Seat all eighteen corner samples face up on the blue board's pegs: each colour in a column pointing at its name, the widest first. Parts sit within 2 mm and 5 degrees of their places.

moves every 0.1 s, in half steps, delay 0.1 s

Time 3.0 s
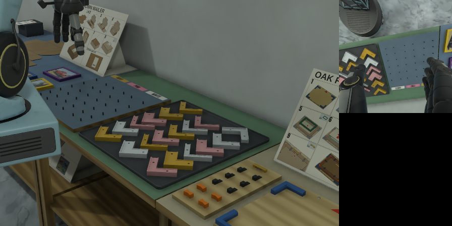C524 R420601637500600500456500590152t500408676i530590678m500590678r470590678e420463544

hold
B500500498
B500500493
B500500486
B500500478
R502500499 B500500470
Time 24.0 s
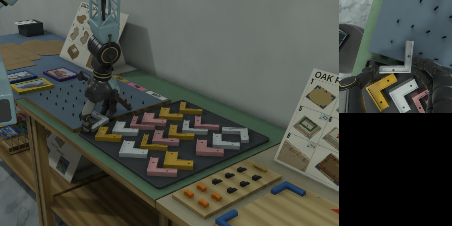C524 R442662612487597521559490580087t500444676i530554678m500554678r470623659e453485563

Rt500501500i500499500m500499500r500501499
Rt500501500i500499500m500499500
Rt500505500i500496500m500496500r500498502
Rt500509500i500493500m500493500r500493506
R500498500t500511499i500492499m500492499r500492506
R500494500i500493499m500491499r500492506
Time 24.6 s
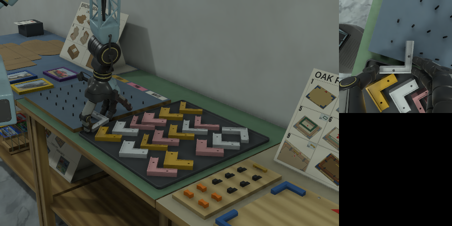C524 R442663612487597521559491580082t500446676i530550678m500551678r470621660e453485564

R500488500t500508500i500495500m500493500r500492506
R500482500t500506500i500497500m500495500r500492505
R500478500t500504500i500498500m500496500r500492505
R500476500t500503500i500498500m500496500r500492505
R499476498i500499500m500497500r500498501
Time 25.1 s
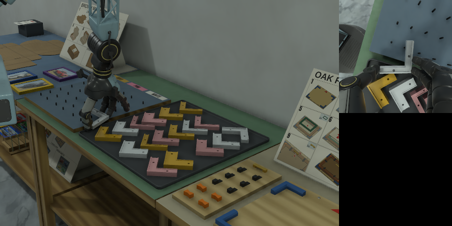C524 R442659612487597521559490580081t500447676i530550678m500551678r470608669e451482562

R499480498t500502500r500503498
R500486500t500503500r500506497
Ri500498500m500496500r500504498
R501498502t500505500i500497500r500500501
R500498500m500495500r500497502
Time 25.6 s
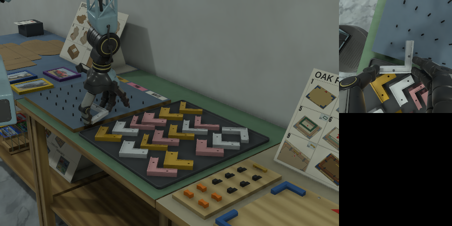C524 R442655612487597521559490580082t500446676i530550678m500551678r470611668e448479560

hold
Rr500500499
Rm500496500r500499500
Rt500504500
Ri500498500
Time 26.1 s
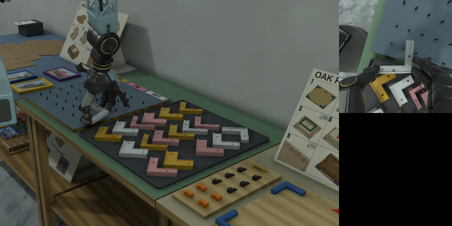C524 R442655612487597521559490580082t500446676i530550678m500551678r470607670e448479560

hold
Rr500501500
R496500502500496500500
R490500507498492496500
R482498514497486493500
R470496522493478490500
R465494526493474488500
R465494526490474487500e426484571
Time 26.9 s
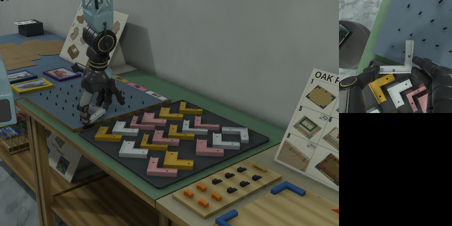C524 R439655614489598518550490586082t500446676i530550678m500551678r470608669e442477567

R465494524490474487500
R466494523490474487500
R465496524490474487500
R465496526488474488500e422494558
R472496521490478491500e438498544
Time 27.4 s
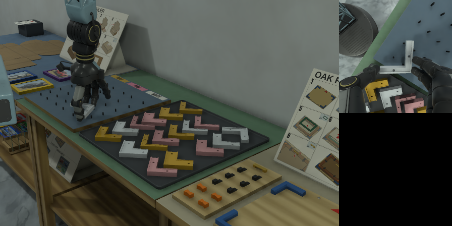C524 R431654620496600509528493596082t500447676i530550678m500551678r470608670e423474583

R481498512492484492500e454498531
R490498507496492495500e471500519
Re486500508
hold
hold
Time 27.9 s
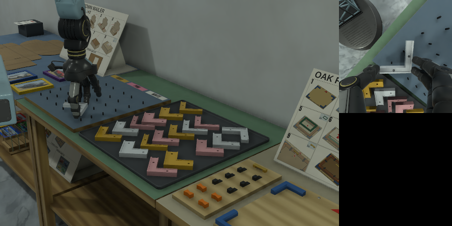C524 R426653624501600503516497599082t500447676i530550678m500551678r470608670e414473590

hold
R496508495500498500500
R494516492
R493520490
R494520492
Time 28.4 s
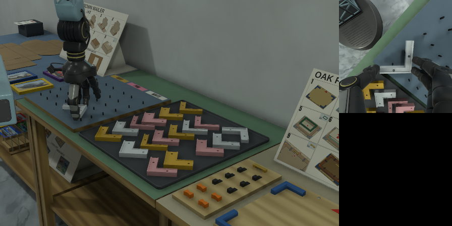C524 R426655623501600503516497599082t500447676i530550678m500551678r470608670e414474591

R496516495
R499514498
R500512500
R499514498
R500512500
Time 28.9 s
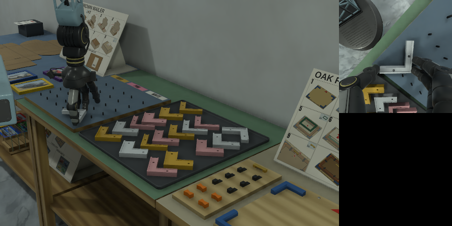C524 R425659622501600503516497599082t500447676i530550678m500551678r470608670e414477595

R500510500
R502508499
hold
R500504500
hold
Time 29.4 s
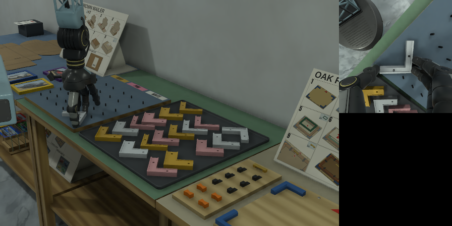C524 R425661622501600502516497599082t500447676i530550678m500551678r470608670e415479597

hold
R500504500t500502500i500499500m500498500
R500506500t500501500i500499500m500499500
Rt500499500i500501500m500501500
hold
R501502497t500498500i500501500m500501500
R501498497t500498500i500502500m500501500
R499486498t500496500i500503500m500503500
R500474500502502499500t500496500
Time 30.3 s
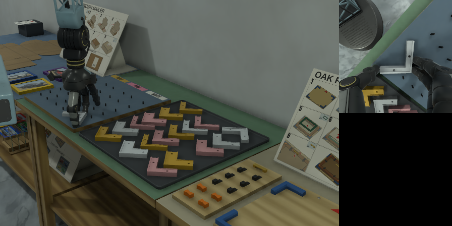C524 R425661622501600502516498599085t500446676i530552678m500553678r470608670e415479597

R506464499502510499500t500498500i500502500m500501500r500506496
R513464499502524499500r500511492
R526468500500546500500r500512491
R535476500500568500500r500509492
R546486500500588500500r500506495
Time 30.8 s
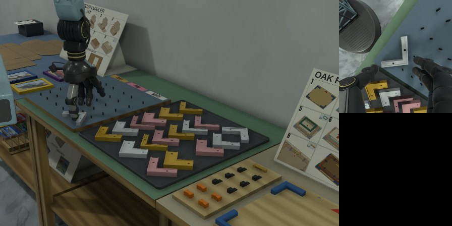C524 R427653622502600503532496595089t500443676i530554678m500555678r470618663e412473591

R552494499500600500500
R556498500500610500500r500502498
R557500501500612500500
R559500501500614500500r500501499
R559502501500614500500
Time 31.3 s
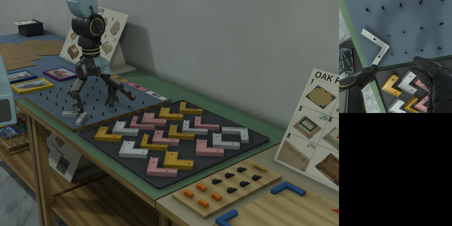C524 R441651622503600501594497535089t500443676i530555678m500555678r470624658e410474593

R561506500499614498500
R559508501499612498500
R559510501499614498500
R561512500499614498500
R559512501499610498500
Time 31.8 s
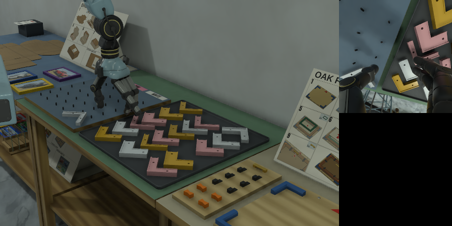C524 R456653621502600498579497439089t500443676i530555678m500555678r470625657e407480602

R556512500502606499500
R549510498502594499500
R542510497500580500500
R530508500499558498500
R520504500499538498500
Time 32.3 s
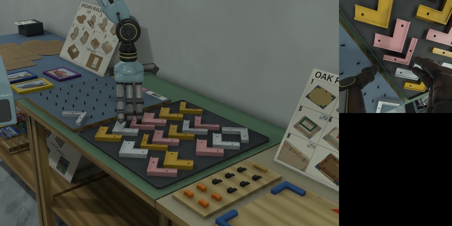C524 R469655621499600497502497400089t500443676i530555678m500555678r470625657e406490613

R511500500
R504500498500506500500
hold
hold
hold
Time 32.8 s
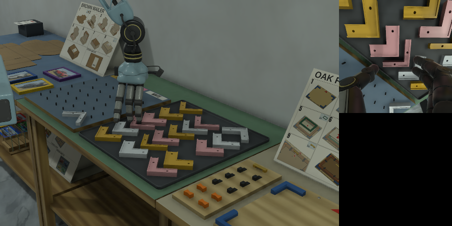C524 R472656621499600497484497401089t500443676i530555678m500555678r470625657e406493615

R503514497t500501500
R505530496t500504500i500497500m500497500r500498502
R505534496t500501500i500499500m500499500r500499500
R504528498t500502500i500498500m500499500
R502518499t500499500i500500499r500501499
R500514500t500499500i500500499
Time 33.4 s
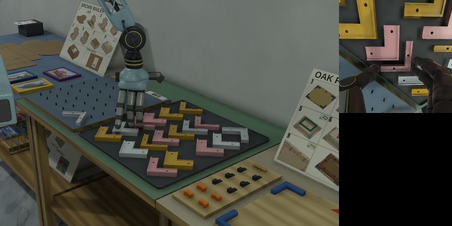C524 R473662621499600496485496401086t500445676i530553678m500554678r470623658e409496617

R498508501t500499500i500501500
R498504501t500501500
Rt500501500
Rt500501500
Rt500499500
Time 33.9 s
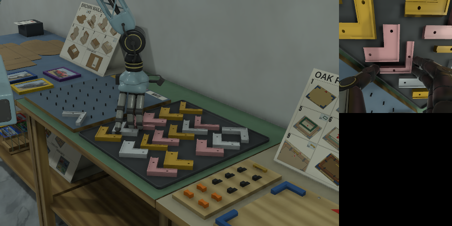C524 R473664621500600497484497401086t500445676i530554678m500554678r470625657e411497617

Rt500499500i500499500
hold
R499504498t500502500i500497500m500497500
R499506498t500503500i500498500m500498500r500499501
Rt500507500i500495500m500495500r500494505
R499506498t500511500i500493500m500493500r500493506
Rt500512500i500493500r500492506
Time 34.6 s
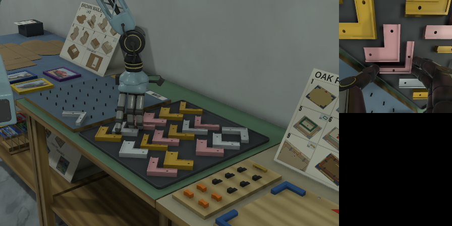C524 R473664621500600498484498401082t500446676i530550678m500551678r470621660e411497616

Rt500511500r500492506
Rt500508500i500497500r500492506
R498504496t500506500i500498500m500497500r500492505
R498496496t500505500i500499500m500498500r500492505
R499482498t500504500e476496506
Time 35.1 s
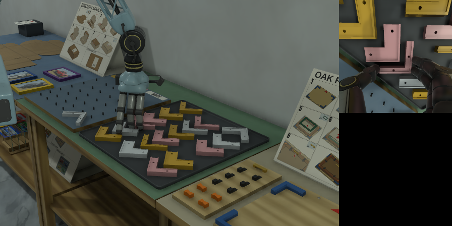C524 R473664621500600498485498401081t500446676i530550678m500551678r470609669e412497616

R494468501498494501500i500499500m500498500r500501500e471484499
R486460504498484501500t500503500r500505497
R474458509500466500500r500506496
R458462518500444500500t500504500i500498500
R441470525500420500500
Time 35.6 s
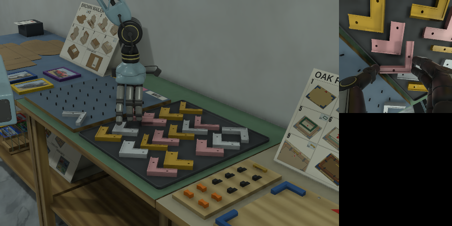C524 R469656622500600497501497400082t500447676i530551678m500552679r470611667e406492614

R428478529500404500500r500499500
R420486532500394500500r500499501
R415490535500388500500r500499501
R413496536500386500500
R415500535500386500500
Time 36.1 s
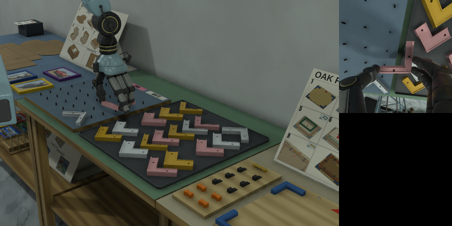C524 R450651630503600498579497438082t500447676i530551678m500552679r470611667e400481606

R415500535501386502500
R415502535501386502500
R414502533501386502500
R413504536501386502500
R415504535501388502500
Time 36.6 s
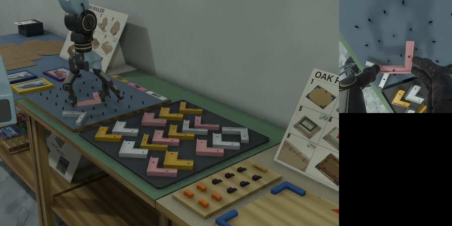C524 R428652639503600501594497535082t500447676i530551678m500552679r470611668e398477602

R418506533501390502500
R423504529501398502500
R433504527501412502500
R449502522503432501500
R465502515500454500500
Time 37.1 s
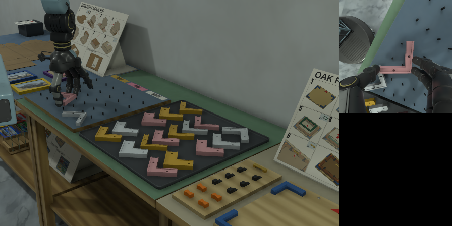C524 R409653647501600503532497595082t500447676i530551678m500552679r470611668e398477602

R481502506500474500500
R492502501501490502500
R500500500501498502500
hold
R498500501500500500500
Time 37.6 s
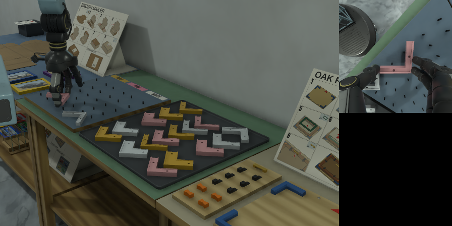C524 R405653649500600503515497599082t500447676i530551678m500552679r470611668e398477603

hold
hold
hold
R498504496499500498500
R499512492
R496516491497500499500
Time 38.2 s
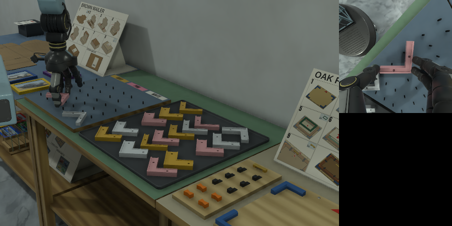C524 R405654649500600503515497599082t500447676i530551678m500552679r470611668e397478603

R497516493497500499500
R498514496
R499512498
R502512499
R502512499
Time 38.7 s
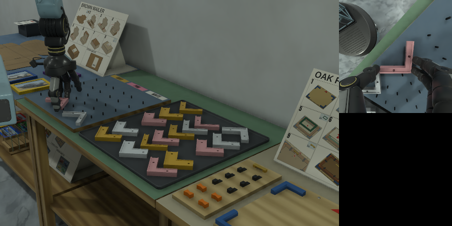C524 R404658647501600502515498599082t500447676i530551678m500552679r470611668e396480606

R500512500
R500512500
R500508500
R500504500
R500502500
